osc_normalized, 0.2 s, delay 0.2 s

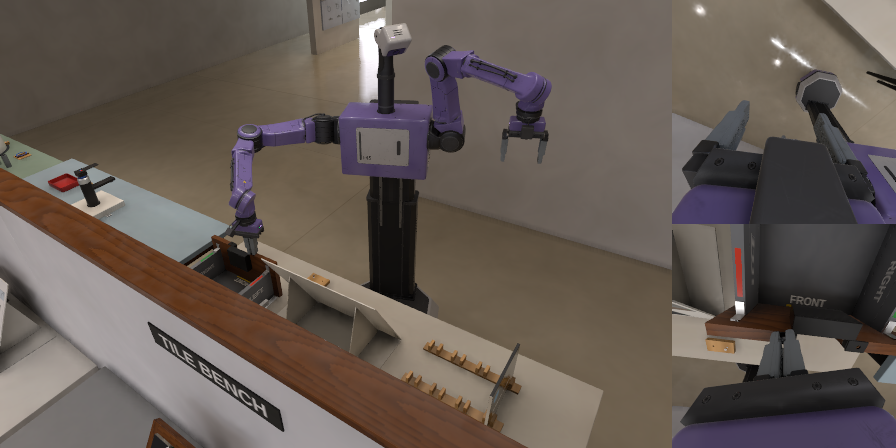R 540 -393 173, 1 0 -100, -4 -100 0, 8. L 345 466 498, 0 0 -100, 0 -100 0, 94. Base. Camera 1714 300 1157, -79 -25 -56, -26 96 -6

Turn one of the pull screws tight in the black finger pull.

[0.000, 0.000, 0.000, 0.003, 0.001, -0.631, 1.00, 0.000, 0.000, 0.000, 0.000, 0.000, 0.000, -1.00, 0.000, 0.000, 0.000]
